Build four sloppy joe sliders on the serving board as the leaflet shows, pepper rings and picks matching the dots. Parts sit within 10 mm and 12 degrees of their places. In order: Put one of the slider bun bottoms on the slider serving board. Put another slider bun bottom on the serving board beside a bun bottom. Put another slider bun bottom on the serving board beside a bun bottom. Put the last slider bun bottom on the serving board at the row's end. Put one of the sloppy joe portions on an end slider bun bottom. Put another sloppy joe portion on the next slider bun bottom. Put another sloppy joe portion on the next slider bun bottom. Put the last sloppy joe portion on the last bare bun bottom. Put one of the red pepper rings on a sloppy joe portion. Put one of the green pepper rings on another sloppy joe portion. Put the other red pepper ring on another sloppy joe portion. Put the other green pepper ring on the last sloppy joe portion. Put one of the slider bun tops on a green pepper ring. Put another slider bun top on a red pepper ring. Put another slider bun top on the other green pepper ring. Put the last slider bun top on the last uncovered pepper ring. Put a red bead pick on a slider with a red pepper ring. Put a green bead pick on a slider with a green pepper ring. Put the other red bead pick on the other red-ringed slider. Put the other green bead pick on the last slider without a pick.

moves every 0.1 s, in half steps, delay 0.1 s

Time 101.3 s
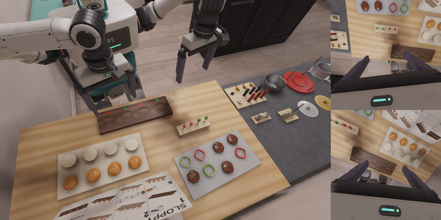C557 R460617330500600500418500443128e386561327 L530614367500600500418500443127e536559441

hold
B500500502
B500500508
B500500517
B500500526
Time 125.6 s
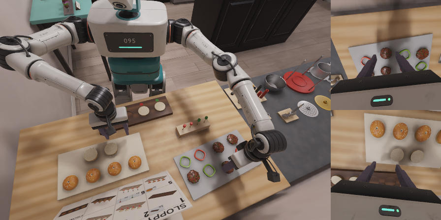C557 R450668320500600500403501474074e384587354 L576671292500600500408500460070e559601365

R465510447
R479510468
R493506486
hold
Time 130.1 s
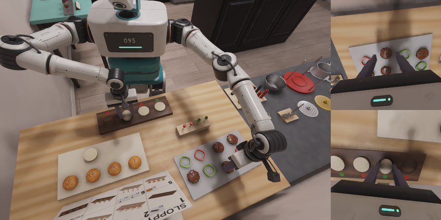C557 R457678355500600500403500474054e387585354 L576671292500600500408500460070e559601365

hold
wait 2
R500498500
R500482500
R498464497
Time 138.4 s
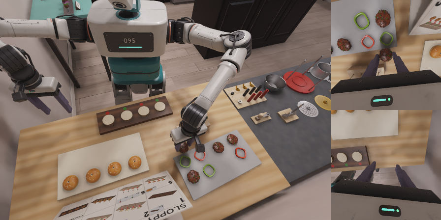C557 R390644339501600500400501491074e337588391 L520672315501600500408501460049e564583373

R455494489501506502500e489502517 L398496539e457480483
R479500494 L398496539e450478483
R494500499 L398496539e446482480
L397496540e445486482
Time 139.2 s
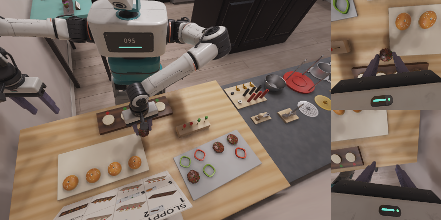C557 R384644337500600501400500494074e335589393 L475670333501600500408501460049e537577365

L398494539e422496491
L398496539e420498495
L397496537
L400498537
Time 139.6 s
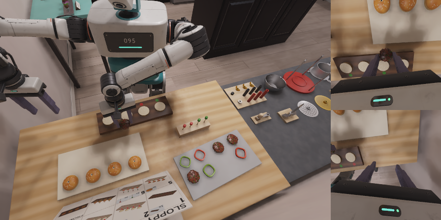C557 R384644337500600500400500494074e335589393 L452669341501600500408501460049e519576363

L406500536
L429504528
L458508516
R500500500 L481506508
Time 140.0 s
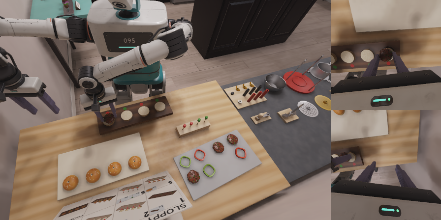C557 R384644337500600500400500494074e335589393 L437670347501600500408501460049e506579364

hold
hold
hold
hold
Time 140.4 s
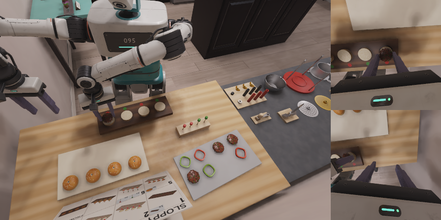C557 R384644337500600500400500494074e335589393 L436670348500600500408500460049e505579364

hold
L501510497
L501520497498500501500
L499520498
L500512500500500500521
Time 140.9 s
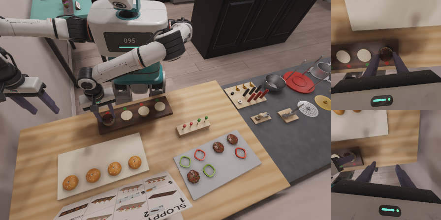C557 R384644337500600500400500494074e335589393 L436672347500600499408499460049e505580364

hold
hold
L500500500
L500498500
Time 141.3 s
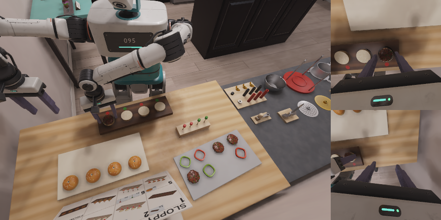C557 R384644337500600500400500494074e335589393 L436673347500600500408500460070e505581364

L502484499
L508468497500498500500
L541464490500494500500e539470505
L578466480500490500500e570464504
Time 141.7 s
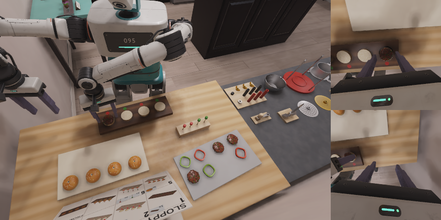C557 R384644337500600500400500494074e335589393 L438669347500600500409500459070e509577364

L597474472500486500500
L602484469502484499500
L603490463502484499500
L603494460500484500500
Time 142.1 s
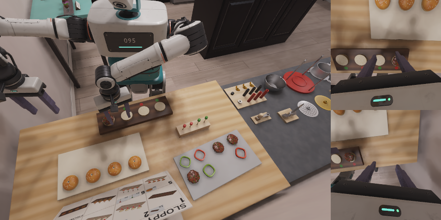C557 R384644337500600500400500494074e335589393 L459664340499600500414499450070e529573365

L601496457500484500500e574496513
L599496454501484497500
L597498450501484497500
L596500449500486500500
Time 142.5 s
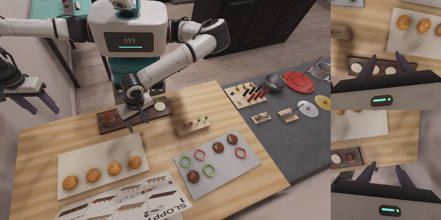C557 R384644337500600500400500494074e335589393 L481663330500600499420499439070e544573368

L595500444500486500500
L593502441501484497500
L589504439501484497500e524514503
L587504435499484498500e517516501
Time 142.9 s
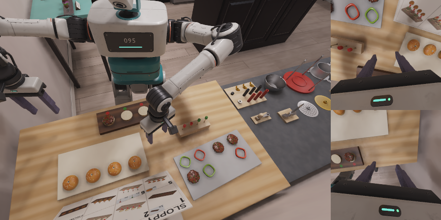C557 R384644337500600500400500494074e335589393 L502663318500600500428500430070e554577370

L584506432499484498500e512522497
L583508430499484498500e502528489
L581510427499484498500e493534483
L577512425497486499500e482538476
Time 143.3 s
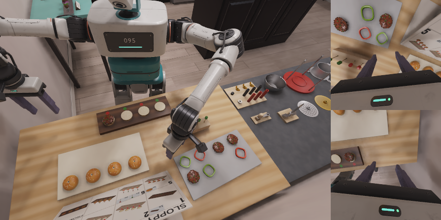C557 R384644337500600500400500494074e335589393 L521665303500600500437500422070e555584367

L567516427497486499500
L560518431499488498500
L546522446499490498500
L527522465
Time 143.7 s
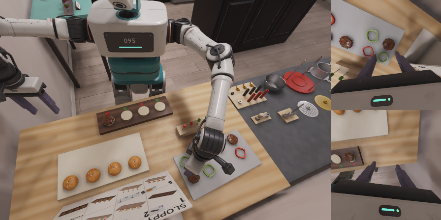C557 R384644337500600500400500494074e335589393 L535668288500600500445500416070e546595361

L513516480497498499500
hold
hold
hold
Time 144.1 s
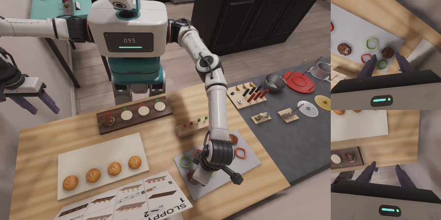C557 R384644337500600500400500494074e335589393 L538671284499600500447500415070e542599359

L500500500499504498500
L499502498498510497500
L499502498495520496500
L499502498494528494500
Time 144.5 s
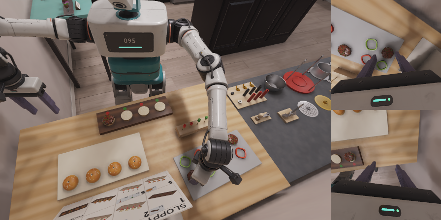C557 R384644337500600500400500494074e335589393 L538672284501600498442499418070e545597360

L499502498492532496500
L496504498492534496500
L498502497494534494500
L496504498494534494500
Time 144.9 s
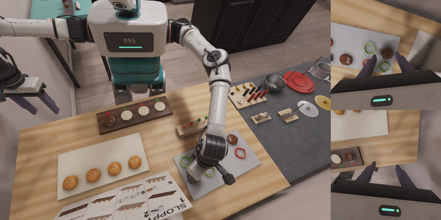C557 R384644337500600501400500494074e335589393 L537672284504600492424498435070e549594362

L496506498491534494500
L497508499491534494500
L499512498494532494500
L498518497495530496500
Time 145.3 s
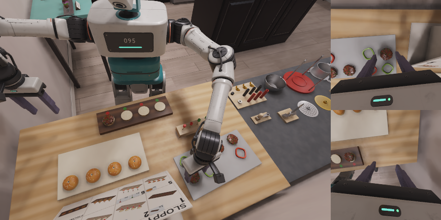C557 R384644337500600500400500494074e335589393 L537674283506599485409499458070e554593364

L498526497495524496500
L497530499496518498500
L498526501e501506497
L500518500500502500500
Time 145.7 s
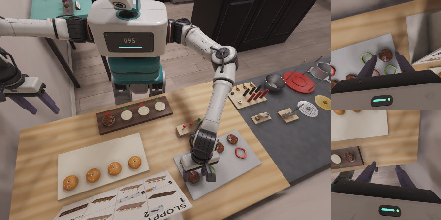C557 R384644337500600500400500494074e335589393 L536679283505598481404500473070e556595365

L500510500
hold
hold
L500500500500500500477
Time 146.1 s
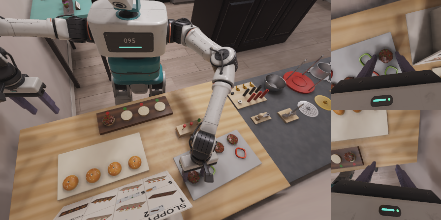C557 R384644337500600500400500494074e335589393 L536681283505598481404500474070e555595365

hold
hold
hold
hold
hold
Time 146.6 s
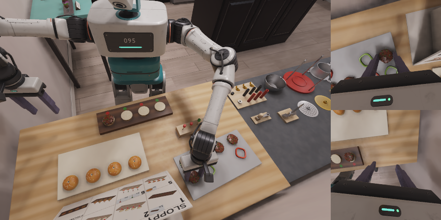C557 R384644337500600500400500494074e335589393 L536681283505598481404500474050e555595364

R501500497 L500496500
R506504487 L498484501
R511512473 L491470508
R522522450498502501500 L470460527
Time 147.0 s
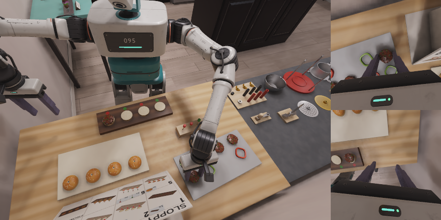C557 R385645334500600501400500494074e337588391 L535678284505598481404500474050e556593365

R530530430498504501500 L447458547
R535534419500504500500 L433470561
R537536415499504498500e555490435 L424486570500500500500
R538536412497504499500 L420494572e491460511
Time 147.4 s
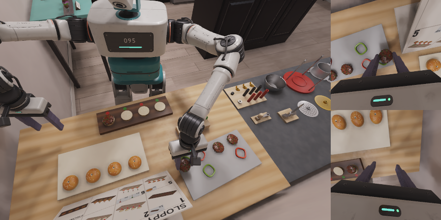C557 R392652318500600501400500497074e347586377 L522671296506598480404500474050e558583369

R538534412497504499500 L420496572
R538536412497504499500 L420498572
R540536411497504499500 L420498572
R540536411496504501500 L420498572
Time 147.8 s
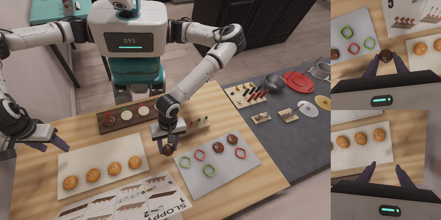C557 R400660299500600501400500500074e363589363 L504671312506598480404500473050e554576370

R539536414496504501500 L422496571
R533536420498504501500 L425498569e457474497
R530534425498504501500 L426498566
R525530443 L426498566
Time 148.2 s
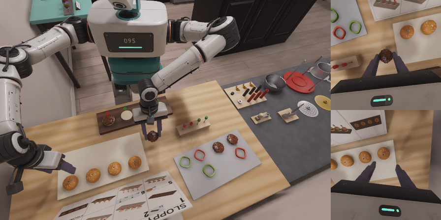C557 R408668281500600501400500503074e384597352 L487670327506598480404500473050e544571370

R515524464 L423496568
R505512482 L420496572
R502504492497502499500 L420498572
R501500497 L424500570e429484501
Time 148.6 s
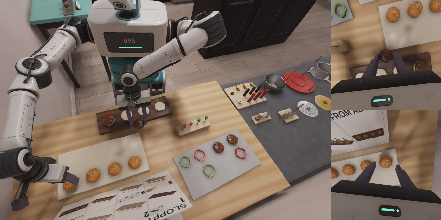C557 R410671277500600500400500504074e393602350 L470669343506598480404500473050e531567369

L426502566e428486504
L443504552
L464508533
L483508514
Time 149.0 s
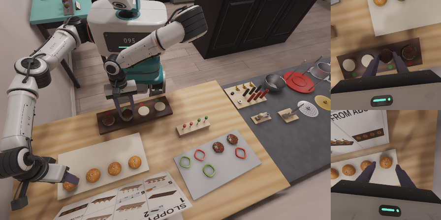C557 R410671277500600500400500504074e392601350 L458670354506598480404501473050e518566369

hold
L500500500
hold
hold
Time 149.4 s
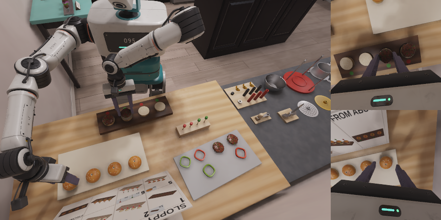C557 R410671276500600500400500504074e392601350 L457671355505598481404500474050e518566369

L500508500
L500518500500502500500
L501520502
L501514502500500500520
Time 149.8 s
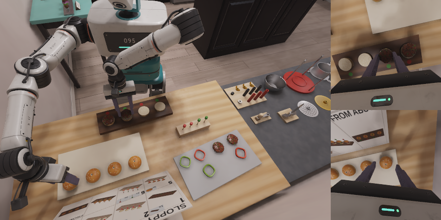C557 R410671276500600500400500504074e392601350 L457674355505598481403500474050e517567368

hold
hold
hold
hold
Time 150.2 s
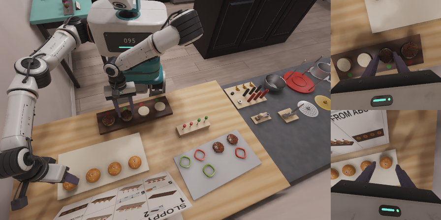C557 R410671276500600500400500504074e392601350 L457674355505598480403500474070e517568368

hold
hold
L500488500
L503472498
L519450492503500501500
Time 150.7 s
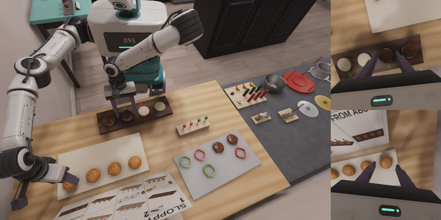C557 R410671276500600500400500504074e392601350 L457672355505598480403500474070e518566369

L542436487
L567446477503500501500e580478519
L584468471506500501500e591492519
L594486469506500501500e595506516
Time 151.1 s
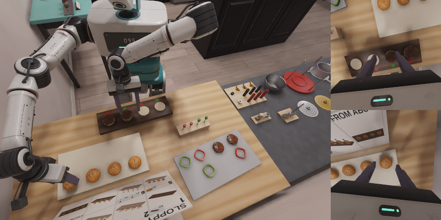C557 R410671276500600500400500504074e392601350 L468661351504598482403500474070e536563373

L598498466504500499500e593514517
L598502466504500499500e588520521
L598502466506500501500e583522524
L599502465504500499500
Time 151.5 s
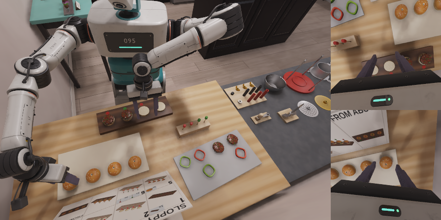C557 R410671276500600500400500504074e392601350 L490660343503599486403499475070e556567377

L599502465504500499500
L598502466504498499500
L598502466504498499500
L598502466504500499500e547522531
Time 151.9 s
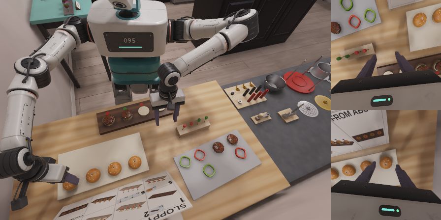C557 R410671276500600500400500504074e392601350 L511660336502599490403499474070e571573384

L598502466504500499500e539518529
L598500466504500499500e537530523
L598502466504500499500e538542518
L598502466504500499500
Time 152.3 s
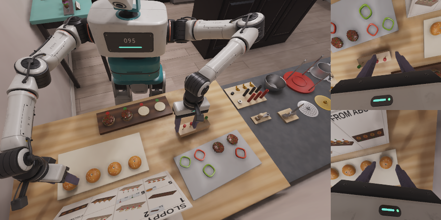C557 R410671276500600500400500504074e392601350 L533661328501600494403500475070e580580390

L597502465504500499500
L597504465504500499500
L598508466504498499500
L590520469503500501500
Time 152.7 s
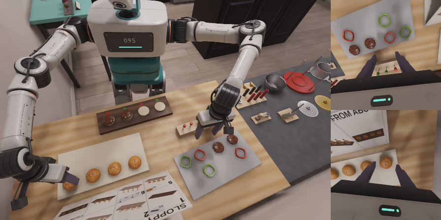C557 R410671276500600500400500504074e392601350 L555662321500600498403500475070e584586391

L579534471503500501500
L553540479e501532487
L522538490
L505524497
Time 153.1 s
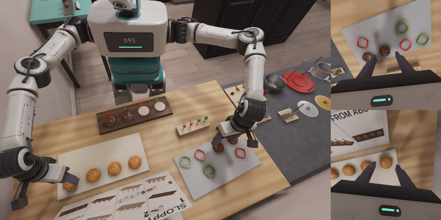C557 R410671276500600500400500504074e392601350 L569669316499600501403499474070e584592389

hold
hold
hold
L500514500
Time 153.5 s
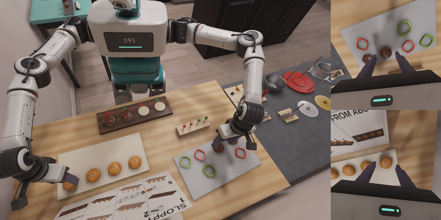C557 R410671276500600500400500504074e392601350 L570671316500600500403500474070e584592389

L500528500
L500540500
L501544502
L500534500
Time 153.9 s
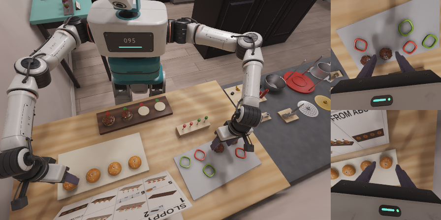C557 R410671276500600500400500504074e392601350 L570678316500600500403500474070e584595388

L500520500
L500508500
hold
hold
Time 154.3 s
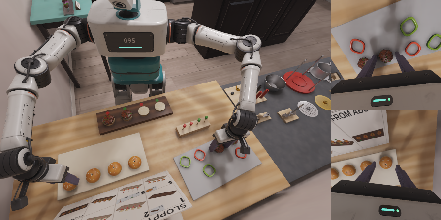C557 R410671276500600500400500504074e392601350 L570682316500600500403500474070e584597388

L500500500500500500477
hold
hold
hold
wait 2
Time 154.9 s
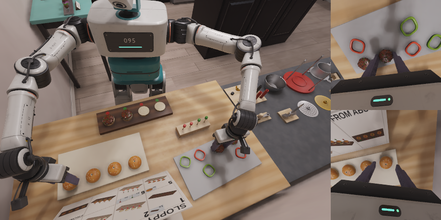C557 R410671276500600500400500504074e392601350 L570682316500600500403500474050e584597388

L498498501
L498484501
L498466501
L491440504
